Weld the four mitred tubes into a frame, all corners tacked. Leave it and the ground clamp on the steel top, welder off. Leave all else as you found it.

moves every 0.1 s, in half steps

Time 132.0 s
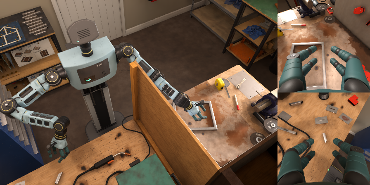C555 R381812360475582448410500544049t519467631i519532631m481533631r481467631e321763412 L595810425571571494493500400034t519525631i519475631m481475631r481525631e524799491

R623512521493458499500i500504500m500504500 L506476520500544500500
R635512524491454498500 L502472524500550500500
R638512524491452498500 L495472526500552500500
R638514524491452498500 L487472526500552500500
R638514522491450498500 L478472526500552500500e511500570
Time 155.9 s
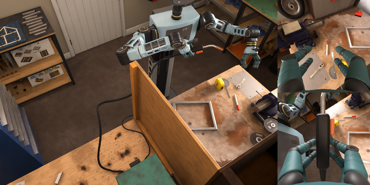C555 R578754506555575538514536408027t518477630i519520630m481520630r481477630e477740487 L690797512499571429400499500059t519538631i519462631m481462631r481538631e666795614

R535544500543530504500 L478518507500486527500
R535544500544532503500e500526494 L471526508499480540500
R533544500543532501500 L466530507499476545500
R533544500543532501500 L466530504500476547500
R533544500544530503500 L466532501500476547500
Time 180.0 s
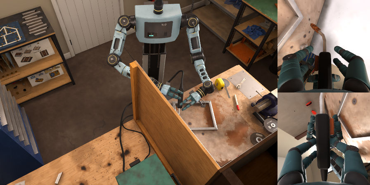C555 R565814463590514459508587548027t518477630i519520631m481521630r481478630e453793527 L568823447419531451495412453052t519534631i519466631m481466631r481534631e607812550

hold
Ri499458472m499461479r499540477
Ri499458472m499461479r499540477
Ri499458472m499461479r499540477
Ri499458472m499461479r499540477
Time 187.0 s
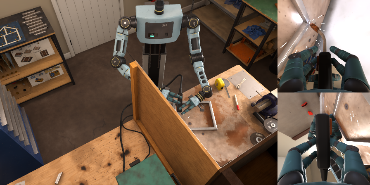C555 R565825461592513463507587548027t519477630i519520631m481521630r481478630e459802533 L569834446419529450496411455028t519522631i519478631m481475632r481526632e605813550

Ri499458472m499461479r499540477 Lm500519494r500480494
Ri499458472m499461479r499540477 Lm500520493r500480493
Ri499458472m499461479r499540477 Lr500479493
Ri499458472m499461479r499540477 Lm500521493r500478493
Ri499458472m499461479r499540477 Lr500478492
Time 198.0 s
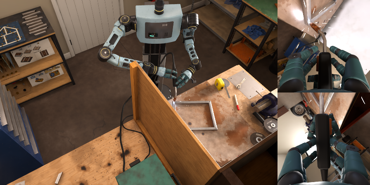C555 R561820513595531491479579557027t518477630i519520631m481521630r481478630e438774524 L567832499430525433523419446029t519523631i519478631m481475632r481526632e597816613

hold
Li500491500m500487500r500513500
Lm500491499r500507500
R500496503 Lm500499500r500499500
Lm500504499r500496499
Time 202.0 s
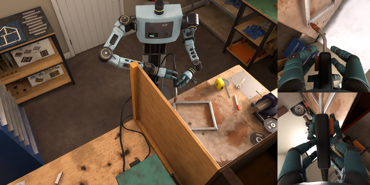C555 R562821512595531491479579557027t518477630i519520630m481522630r481478630e439775524 L568832498431524432524419447033t519525631i519475631m481470632r481528631e597817612

Lt500486495i500525489m500530489r500472489
Lt500477491i500535482m500541481r500462482
Lt500483493i500526486m500537482
Lt500497498i500506497m500530487r500471487
Lt500512506i500478510m500504501r500497501
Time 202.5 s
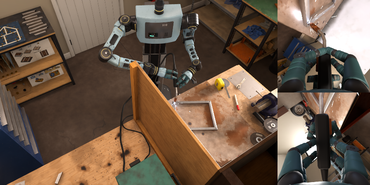C555 R562821512595531492479579557027t518477630i519520631m481521630r481478630e439775524 L568832498431524432524419447000t519511625i519500621m481475630r481524630e597817612

Rt501527488i499458471m499460478r499539478 Lt500512506m500505501
R500498503 Lm500506501r500496501
Li500491503m500510499r500493500
Lm500512498r500492499
Lm500513498r500491499
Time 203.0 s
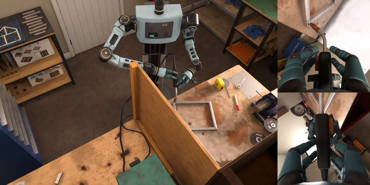C555 R562821512595531491479579557027t518477630i519520630m481521630r481478630e439775524 L568832498431524432524419447027t519522631i519479631m481471633r481527632e597817612

Lm500514497r500490498
Lm500515497r500490498
Lm500515497r500489498
Lm500516496r500488497
Ri499458471m499461478r499539477 Lm500516496r500487497
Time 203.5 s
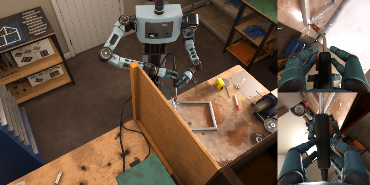C555 R562821512595531491479579557027t518477630i519520630m481521630r481478630e439775524 L568832498431524432524419447028t519522631i519478631m481473633r481526632e597817612

Ri499458471m499461478r499539477 Lm500517495
Ri499458471m499461478r499539477 Lm500518495r500486496
Ri499458471m499461478r499539477
Ri499458471m499461478r499539477 Lm500519494r500485495
Ri499458471m499461478r499539477 Lr500485495
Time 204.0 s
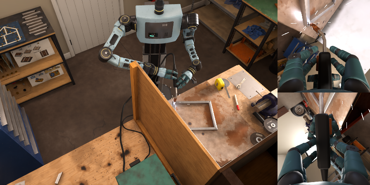C555 R562821512595531491479579557027t518477630i519520630m481521630r481478630e439775524 L568832498431524432524419447028t519522631i519478631m481474632r481525632e597817612

R502498504i499458471m499461478r499539477 L502500504m500520493r500484495
R503498506i499458471m499461478r499539477
Ri499458471m499461478r499539477 Lm500520493r500483495
Ri499458471m499461478r499539477 L502498504m500521493r500482494
Ri499458471m499461478r499539477 Lr500481494
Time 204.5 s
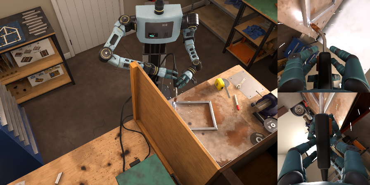C555 R562821512595531491479579557027t518477630i519520630m481521630r481478630e440775524 L568832499431524432524419447028t519522631i519478631m481475632r481526632e597817612

Ri499458471m499460478r499539477
Ri499458471m499460478r499539477 Lm500522492r500480494
Ri499458471m499460478r499539477
Ri499458471m499461478r499539477 Lm500523492r500479493
Ri499458471m499461478r499539477 Lr500478493
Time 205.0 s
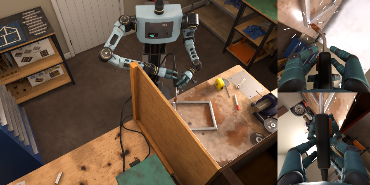C555 R562821512595531491479579557027t518477630i519520630m481521630r481478630e440775524 L568832499431524432524419447028t519522631i519478631m481475632r481526632e597817612

Rt501527489i499458471m499460478r499539478 Lt500512500i500488500m500492500r500509500
Ri499458471m499460478r499539478 Lm500487500r500513500
Ri499458471m499460478r499539477 Lm500487500r500514500
Ri499458471m499461478r499539477 Li500495500m500487499
Ri499458471m499461478r499539477 Lm500497499r500501499
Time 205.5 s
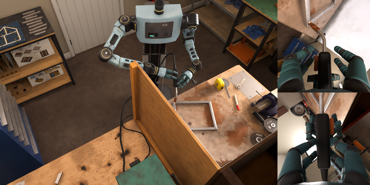C555 R562821512595531491479579557027t519477630i519520630m481521630r481478630e440775524 L568832499431524432524419447050t519534631i519467631m481462632r481538632e597817612

Ri499458471m499461478r499539477 Lm500503499r500497499
Ri499458471m499461478r499539477 Lm500506500r500496500
Ri499458471m499461478r499539477 Lm500505500r500497500
Ri499458471m499461478r499539477
Ri499458471m499461478r499539478
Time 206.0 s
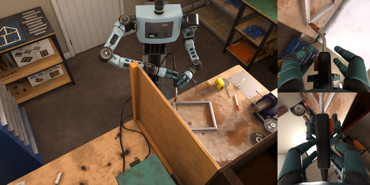C555 R562821512595531491479579557027t519477630i519520630m481521630r481478630e440775524 L568832499431524432524419447051t519534631i519466631m481465631r481535631e597817612

Ri499458471m499461478r499539478
Ri499458471m499461478r499539478
Ri499458471m499461478r499539477
Ri499458471m499461478r499539478
Ri499458471m499461478r499539478
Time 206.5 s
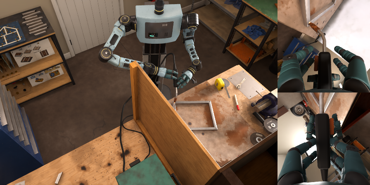C555 R562821512595531491479579557027t519477630i519520630m481521630r481478630e440775524 L568832499431524432524419447051t519534631i519466631m481465631r481535631e597817612

R500492503i499458471m499461478r499539478 L500494503
R500478503i499458471m499461478r499539478 L500480503501500501500
R500462503i499458471m499461478r499539478 L500464503
R500448503i499458471m499461478r499539478 L500450503
R500448506i499458471m499461478r499539478 L513452507
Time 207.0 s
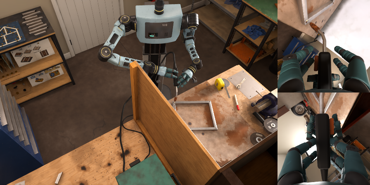C555 R562817512595531491479579557027t519477630i519520630m481521630r481478630e440770522 L568828499431524432524419446051t519534631i519466631m481465631r481535631e598816612

R502462504i499458471m499461478r499539478 L552470515499500499500
R499474504499500501500i499458471m499461478r499539478 L584492521497500494500
R489472506487490505500i499458471m499461478r499539478 L595504518492504488500
R479460508476482505500 L585504511488508478500
R472450510468474508500 L565498503480512468500
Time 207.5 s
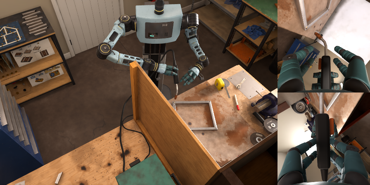C555 R561810513594533494475582552027t519477630i519520630m481521630r481478630e438763521 L581825501431526433519417448051t519534631i519466631m481465631r481535631e604815613

R468446511464470510500 L549494497479514461500
R465444511462468509500 L539492493477516457500
R467444513462468509500 L539490490476518456500
R467444513462470509500 L539488490476518456500
R467442513461470510500 L539486490476518456500
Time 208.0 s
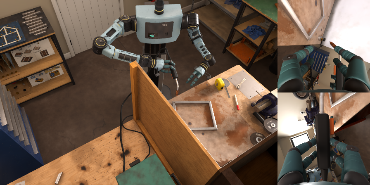C555 R554800514592538505462590523027t519477630i519520631m481521630r481478630e433753525 L590824499432535436489409461051t519534631i519466631m481465631r481535631e613814610

R467442513462468511500 L542484490476518456500
R467442513462468511500 L542484490477518454500
R467444513462468511500 L545482490477518454500
R468444511461468510500 L545480490477516454500
R466444510461468510500 L546478488478518456500
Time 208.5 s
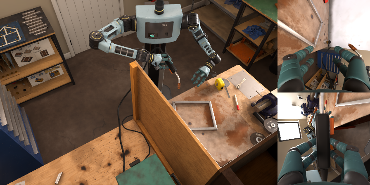C555 R548790517587547513454588489027t519477630i519520631m481521630r481478630e428746529 L599821497437546437458412478051t519534631i519466631m481465631r481535631e622812606

R468442511461468510500 L548476490478518456500
R467442513462468509500 L549474488480518454500
R467442513462468509500 L551472490480518454500
R467442513461468510500 L551470490480516454500
R467442513461468510500 L552468491480516454500
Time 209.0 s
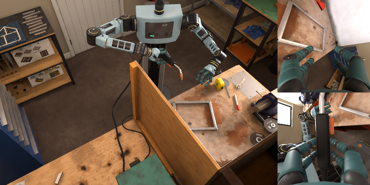C555 R542779519581556517455578457027t519477630i519520631m481521630r481478630e425742533 L609817494445555438431427497051t519534631i519466631m481465631r481535631e630808602

R467442513461468510500 L553466492481518453500
R467444513462468511500 L553464492481518453500
R467444513462468511500 L555460494481518453500
R467444513462468511500 L555458494483518454500
R467442513461468510500e498472514 L556456495484516452500
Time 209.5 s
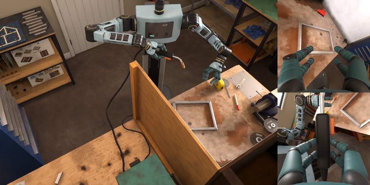C555 R536770520573566518461562432027t519477630i519520631m481521630r481478630e423738536 L619811493455562436414450512051t519534631i519466631m481465631r481535631e638803599

R467442513461468510500e496472516 L556452495485516451500
R467440513461466510500e499474513 L558450496485516451500
R467442513461466510500t500526489i499458471m499461478r499540477e499476513 L559446498485516451500
R467442513461466510500 L559444501485516451500
R467442513459468511500 L554448501488514454500
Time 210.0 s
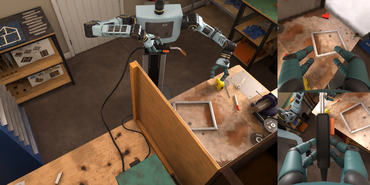C555 R529759523564575514477536410027t519477630i519520631m481521630r481478630e422733539 L632801491470569434405486527051t519534631i519466631m481465631r481535631e644797597

R465442514459468511500 L537462501492510468500
R465442514459468511500
R465440514459466511500
R465442514459466511500
R465442514459466511500 L500498503
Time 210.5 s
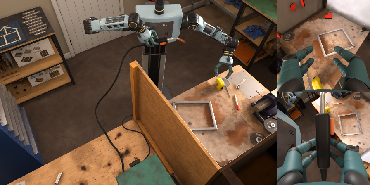C555 R522748525557582506497510401027t519477630i519520631m481521630r481477630e422730542 L637796491477570433405500532051t519534631i519466631m481465631r481535631e647794596

R467442513459468511500
R467442513459468511500e502476515
R467442515459468511500
R467442515459466511500
R467442515459466511500
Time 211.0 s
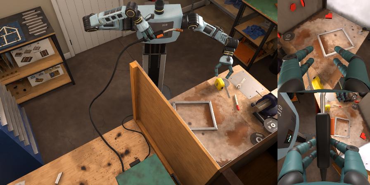C555 R516738527551586495518484403027t519477630i519520630m481520631r481477631e422726545 L637796491477570432405500532051t519534631i519466631m481465631r481535631e647794596

R465442514458466513500
R465442514458466513500
R465442514458466513500i499458471m499462478r499542476
R469446515461470510500
R478460512471478508500
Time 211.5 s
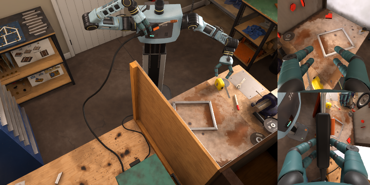C555 R509728529547586484540462416027t519477630i519520630m481520631r481477631e421724548 L637796491477570433405500532051t519534631i519466631m481465631r481535631e647794596

hold
hold
hold
hold
hold
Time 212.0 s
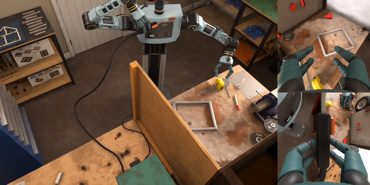C555 R508726529547586480544458421027t519477630i519520630m481520631r481476631e421724548 L637796491477570433405500532051t519534631i519466631m481465631r481535631e647794596

R499496504
hold
hold
hold
hold
